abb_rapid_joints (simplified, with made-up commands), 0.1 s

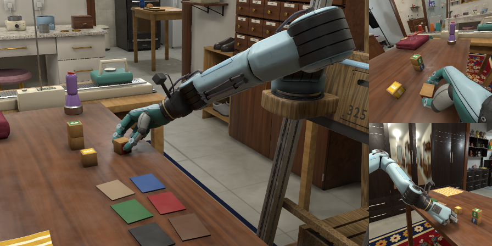R joints -58 73 -69 143 -17 -42 147, 745 -141 25, 69 14 -71, 20 -98 0, 30, tips 15 22 124, 24 66 126, 6 67 125, -9 41 58, -21 40 53. Torso joints 509. Camera 1097 894 449, -43 -84 -32, -89 45 1
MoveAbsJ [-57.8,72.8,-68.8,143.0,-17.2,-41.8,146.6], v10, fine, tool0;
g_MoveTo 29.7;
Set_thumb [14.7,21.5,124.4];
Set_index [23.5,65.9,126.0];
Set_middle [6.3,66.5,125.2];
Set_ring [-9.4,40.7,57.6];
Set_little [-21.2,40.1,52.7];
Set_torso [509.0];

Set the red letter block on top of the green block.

MoveAbsJ [-57.7,70.2,-69.8,142.5,-20.6,-39.4,145.8], v150, fine, tool0;
g_MoveTo 15.2;
Set_thumb [16.9,43.2,119.4];
Set_index [21.9,53.7,122.7];
Set_middle [6.3,57.4,122.0];
Set_ring [-10.4,41.7,56.6];
Set_little [-21.2,41.1,51.7];
